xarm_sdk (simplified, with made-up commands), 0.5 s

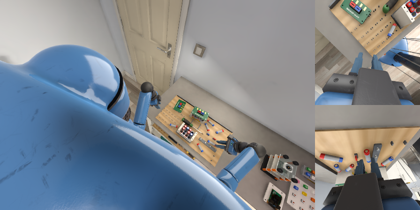R 461 -214 62, -8 49 -87, -99 -17 -1, 22. L 378 294 156, 20 -25 -95, -79 -61 0, 30. Base. Camera 79 43 874, 36 32 -88, 66 -75 0
right.set_servo_cartesian([460.7, -214.1, 62.5, -179.6, 29.4, -80.2])
right.set_gripper_position(196)
left.set_servo_cartesian([378.1, 293.7, 156.4, -179.9, -18.6, -52.2])
left.set_gripper_position(267)
base.move(0.0, 0.0, 0.0)

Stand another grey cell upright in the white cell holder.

right.set_servo_cartesian([459.6, -214.7, 53.1, -179.9, 29.7, -81.4])
left.set_servo_cartesian([378.1, 293.9, 156.3, -179.9, -18.6, -52.2])
base.move(0.0, -0.1, 0.0)
